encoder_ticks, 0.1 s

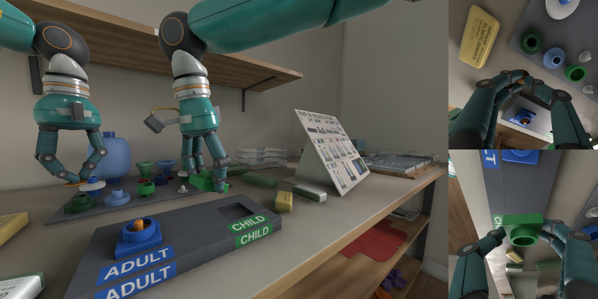R joints 134 18 -87 85 97 -86 42, 442 126 95, 14 -11 -98, 61 79 0, 51, tips 0 -34 145, 12 34 147, -12 34 147. L joints 79 113 -51 127 -75 78 23, 385 382 104, 0 1 -100, 96 -27 0, 0, tips 0 9 145, 12 -8 146, -12 -8 147. Torso joints 359. Base. Camera 181 24 183, 96 26 -11, 26 -97 0
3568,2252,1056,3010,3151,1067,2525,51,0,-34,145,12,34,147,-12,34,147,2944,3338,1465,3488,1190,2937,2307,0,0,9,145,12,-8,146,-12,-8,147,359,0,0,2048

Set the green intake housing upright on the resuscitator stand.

3591,2159,1008,2936,3115,1032,2589,36,0,-17,141,12,20,144,-12,20,144,2944,3338,1465,3488,1190,2936,2306,0,0,5,143,12,-5,145,-12,-4,145,359,0,0,2048
